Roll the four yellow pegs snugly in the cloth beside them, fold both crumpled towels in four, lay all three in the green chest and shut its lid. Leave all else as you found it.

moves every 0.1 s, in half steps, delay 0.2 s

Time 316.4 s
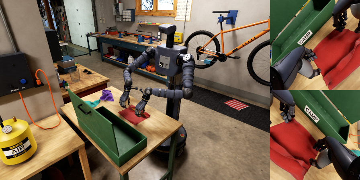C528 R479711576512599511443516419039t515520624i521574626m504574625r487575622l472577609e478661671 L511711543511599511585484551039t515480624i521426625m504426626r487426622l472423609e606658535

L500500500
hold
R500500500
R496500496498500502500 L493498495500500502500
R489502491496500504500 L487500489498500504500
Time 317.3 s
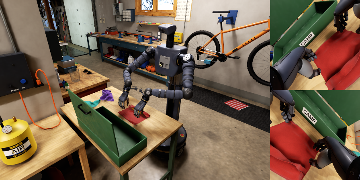C528 R474712572507600505443509419039t515520624i521574626m504574625r487575622l472577609e478660670 L505711538506599508586491551039t515480624i521426626m504426626r487425622l472423609e604658535

R480526482487500509500 L473526477492500515500
R485528488487500509500t500501500i500499500r500499500l500499500 L480528484491500513500i500501500r500501500l500501500
R489532491491500507500m500499500 L487534487493498509500
R493530493m500500501 L489534491497498506500t500499500m500501500
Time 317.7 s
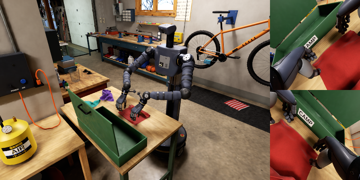C528 R469717567501600496443497418039t515520624i521574626m504574625r487575622l472577609e480663670 L498717533496600502586502551039t515480624i521426626m504426626r487425622l472424609e602661537

R496526496m500499500 L496528496
R498516498 L500518498
R500506500 L500508500
hold
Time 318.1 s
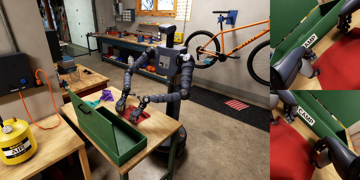C528 R468723566499600494443495418037t515521624i521573626m504573625r487574622l472576609e482665670 L497723532494600501585505552038t515479624i521427625m504427626r487426622l472424609e601663540

hold
R500500500
hold
R500502500 L500504500
R500504500 L500508500
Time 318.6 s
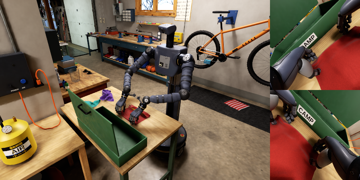C528 R468723566499600494443495418037t515521624i521573626m504573625r487574622l472576609e482665670 L497723532494600501585505552038t515479624i521427625m504427626r487426622l472424609e601663540

R500506500 L500510500
L500510500
R500504500 L500512500
R500506500 L500514500
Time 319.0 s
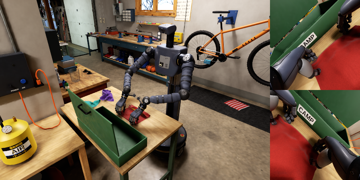C528 R468724566499600494443494418037t515521624i521573626m504573625r487574622l472576609e483665669 L497724532493600501585505552038t515480624i521427625m504427626r487426622l472424609e600664540

R500508498 Lt501500500
Ri500499500r500497500l500497500 Lt501498500i500502500m500502500r500502500l500502500
R500508500t501507499i500496499m500498499r500493500l500494500 L502512500t501495500i500503500r500507500l500506500
Rt502515497i500492498m500496499 L504512502t501498501i500503500m500503500r500503500l500503500
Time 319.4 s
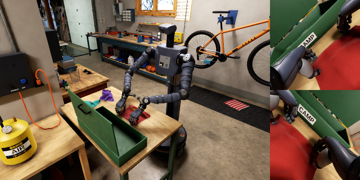C528 R468724566499600494443495418037t514521624i521573625m504573625r487572622l472574609e483666669 L497724532494600501586505552037t514480624i521428625m504428626r487427622l472425609e600664540

R500510502t503524494i500488497m500494498 Lt501494499i500503499m500502499r500506500l500506500
R500508502t503523493i499487497m500493499r500498500l500497500 L504514502t502484496i500509498m500505498r500504500l500505500
R500506502t502517494i499490498m500493499r500497500l500496500 Lt503474492i499514496m500508497r500505500
R500506502t501509497i500493498m500494499r500496500l500495500 L504512502t503476492i499513496m500507498
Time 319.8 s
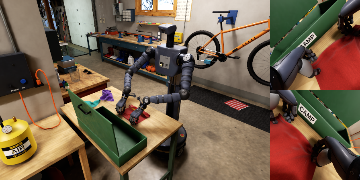C528 R468725567499600494443494418007t517542619i521561623m504567623r487567622l472570609e483666670 L497725532494600501585505552027t515474623i521433625m504431625r487433622l472432609e601664540

R500506504t500504499i500494499m500496500r500495500l501495500 Lt502484495i500509498m500506499r500503500l500503500
R503508506m500497500r500496500l501496500 L504508502i500506499m500505500r500503500l500504500
Rt500503500r500496500l500497500 L504510502t501492498i500507499m500504500r500504500l500504500
R502510504t500505499i500492498m500497500l500497500 L504512504t501491497i500509498m500504500r500504500l500504500
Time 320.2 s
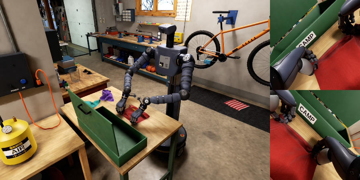C528 R469725567499600493443494418000t517546619i521559623m504561623r487561622l473563609e483666670 L498725532493600500585506552000t517456619i521441623m504440623r487438622l472436609e601664541

R500512504r500497500l500497500 L506514503t501491497m500504500r500504500l500504500
R503512506t500508497i500490498m500496500 Lt501490496i500510497m500504500r500504500l500504500
Rt500510496i499489497m500496499r500498500l500498500 L506514503i499511497r500503500
R503514506t500511495i499488496m500496499r500498500l500498500 L506516503t500489495m500503499r500503500l500503500
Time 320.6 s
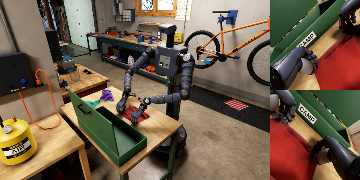C528 R469725568499600493443493418000t517546619i521559624m504558623r487558622l473560609e483666671 L498725533492600500585507552000t517455620i521441624m504444623r487443622l472441609e602665541

R503514506t501513494i499487495m500496499r500498500l500498500 L506516503t500487494i499513496m500503499
R503512508 L508518503m500503499r500502500
Rt501513494i500486495r500499500l500499500 Lt501486494i499514495l501501500
R501512506m500497499r500499500l500499500 L508518503m501503499r500501500
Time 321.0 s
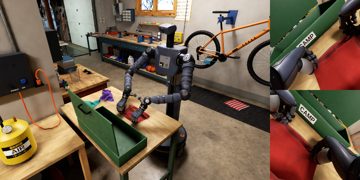C528 R470725568499600493443493418000t517546620i520559624m504556623r487556622l473558609e483667672 L498725533492600500585507552000t517455620i521441624m504446623r487446622l472444609e603665541

R501514506t501514494i500485495r500499500l500499500 L510518503t501486494i499515495r500501500l500501500
R501514506r500499500l500499500 Lm500504499r500501500l500501500
R501512506r500499500l500499500 L508518501t502486493i500516495l500501500
Rt501514493i499484494m500497499r500498500l500499500 Lt502485493r500501500l500501500
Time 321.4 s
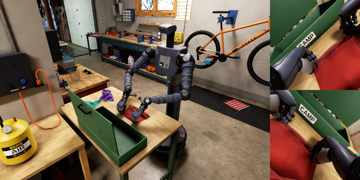C528 R470725569499600493443493418000t517547620i521560625m504555623r487555622l473557609e483667672 L499725534492600500585507552000t516454620i520441625m504446623r487447622l472444609e603665541

Rl500499500 Lt502484493m501504499r500501500l500502500
Rl500499500 L506516501i500517494m501504498r500502500
Ri500483494 Lm501505498
Lt501483492l500501500
Rt501515493 Lm500505498r500501500l500501500
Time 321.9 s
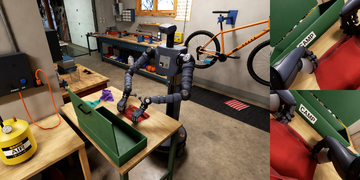C528 R470725569499600493443493418000t517547620i520560625m504554623r487553622l472555609e483667672 L499725533492600500585507552000t518454621i522442626m505447624r487449622l472447609e604665541

R500512504 Li498517493
Rl500499500 Li498518493m500505498r500501500
Rm501497500r500499500 Ll500501500
Ri499482494 L504516504
R502502504 L506506503t500482491
R503490506t501516492l500499500 L507494505
R505476506502500498500t501517492i499482494m500497499r500499500 L509480509500502496500
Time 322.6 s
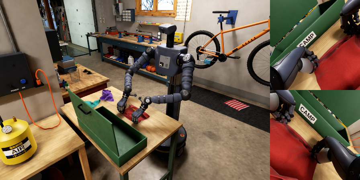C528 R470725569499600493443494418000t518547621i521560626m504553623r487552622l472554609e483667673 L500725533492600500585506552000t518455621i523442626m504448624r487450622l472448609e604665540

R509462507i499482493l500499500 L513464513r500501500
R515456512t501518491m500497498r500499500l500499500 L518456516
R516456516i498482493m500496498r500499500l500499500 L520456518500500498500
R518456518 L520456520
